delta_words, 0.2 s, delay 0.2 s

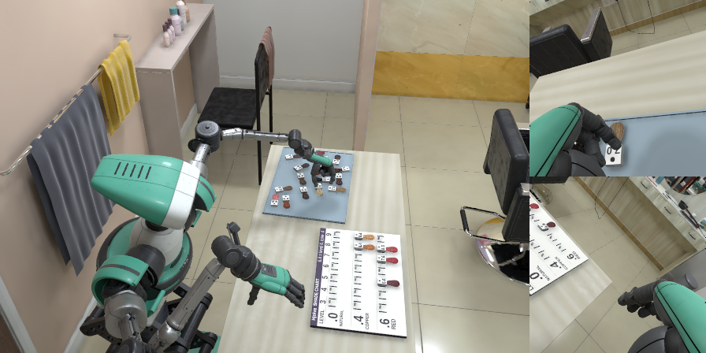R 5 1019 838, 1 100 1, 99 -1 10, 96, tips 15 -12 123, 21 106 124, 4 106 125, -13 107 122, -28 104 102. L 208 1283 1630, 5 97 -23, -97 0 -24, 30, tips 15 -16 124, 15 -78 126, 6 -44 74, -10 -40 66, -21 -39 60. Base. Camera 2191, -1 61 79, 100 2 0

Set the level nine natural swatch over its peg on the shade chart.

R right 0t500500500 L left 14 down 19 away 42 tipaway 3 cw 10 close 1t500500500m500500500r500500500l500500500 B500500500
